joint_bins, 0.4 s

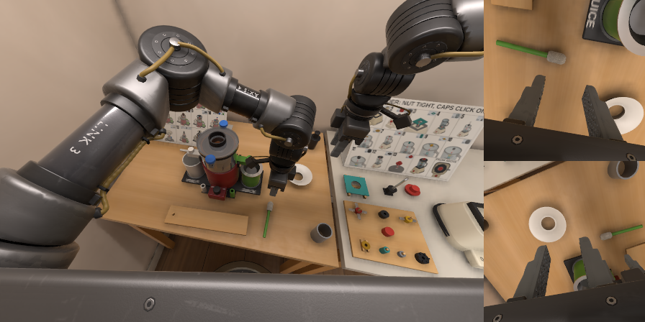R joints 123 37 -116 120 -72 20 -82, 460 -260 292, 0 0 -100, -96 29 0, 35. L joints 101 -17 -111 91 -66 10 95, 410 -102 150, 0 0 -100, 97 -23 0, 45. Torso joints 762. Base. Head 1 53. Camera 125 1 669, 60 1 -80, 2 -100 0

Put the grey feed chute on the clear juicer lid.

128 128 128 128 128 128 128 82 128 128 128 128 128 128 128 103 128 116 129 83 128 128
